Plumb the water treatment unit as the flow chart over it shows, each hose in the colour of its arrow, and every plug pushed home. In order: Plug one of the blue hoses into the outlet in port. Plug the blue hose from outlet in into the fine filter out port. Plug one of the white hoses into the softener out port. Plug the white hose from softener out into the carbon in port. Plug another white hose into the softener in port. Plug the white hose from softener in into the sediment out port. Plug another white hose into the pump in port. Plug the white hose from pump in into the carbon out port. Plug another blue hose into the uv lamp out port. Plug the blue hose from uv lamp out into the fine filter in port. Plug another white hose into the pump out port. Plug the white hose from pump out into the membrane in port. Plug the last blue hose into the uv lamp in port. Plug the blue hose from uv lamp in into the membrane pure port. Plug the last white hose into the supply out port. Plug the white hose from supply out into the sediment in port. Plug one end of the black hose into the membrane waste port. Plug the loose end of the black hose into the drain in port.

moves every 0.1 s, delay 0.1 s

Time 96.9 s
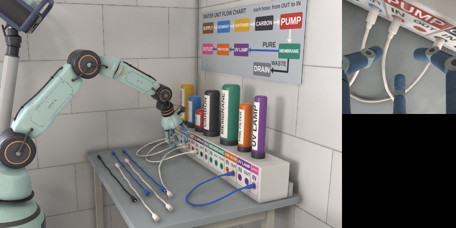C511 R507606629527592530537518409048t500466647i527517646m474517646e421517569

R490489454491474513500
R492492452489474512500
R493495450487474511500
R494497451487474510500
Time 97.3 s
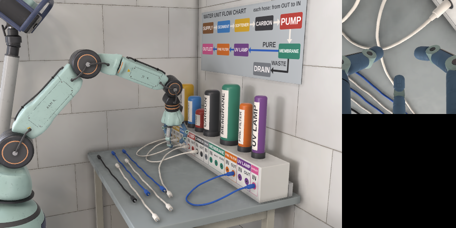C511 R502602609501598521566515426050t500467647i528516646m472517646e424518563

R495498451486474509500
R496500451485474507500
R496502451484473506500
R496503451484474504500
